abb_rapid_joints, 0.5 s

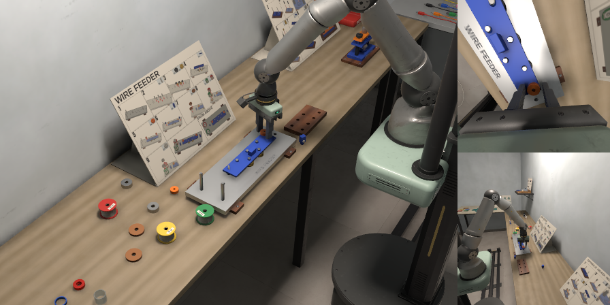R joints -43 31 -16 116 14 35 126, 438 225 63, 0 0 -100, 95 -31 0, 35. Torso joints 502. Base. Camera -333 1532 1201, 44 -64 -63, -82 -57 0
MoveAbsJ [-42.6,31.0,-15.9,115.6,13.8,35.2,125.7], vmax, fine, tool0;
g_MoveTo 35.5;
Set_torso [501.6];
Set_base [0.0,0.0,0.0];

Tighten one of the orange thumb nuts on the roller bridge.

MoveAbsJ [-29.8,30.0,-0.4,115.8,0.0,34.0,74.6], vmax, fine, tool0;
